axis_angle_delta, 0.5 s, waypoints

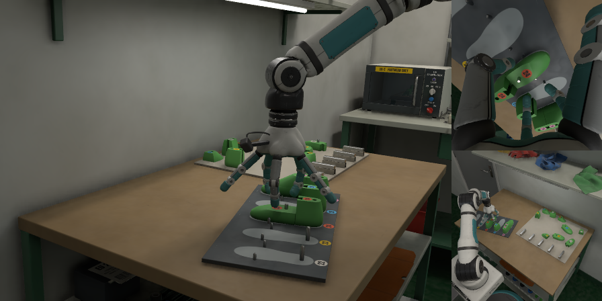R 543 452 67, -1 1 -100, 29 -96 -1, 74, tips 0 -45 147, 112 -36 130, 26 37 147, -27 37 147, -113 -36 130. Base. Camera 135 1314 385, 52 -82 -23, -84 -54 3

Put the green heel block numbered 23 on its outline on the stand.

position: 7.2 -7.9 4.4; rotation: 0.05 -1.00 0.03 3.7; gripper: 7.5; thumb: 0.0 -0.1 0.0; index: 0.1 0.0 -0.1; middle: 0.0 0.0 0.0; ring: 0.0 0.0 0.0; little: 0.0 -0.1 0.0
base: 0.0 0.0 0.0
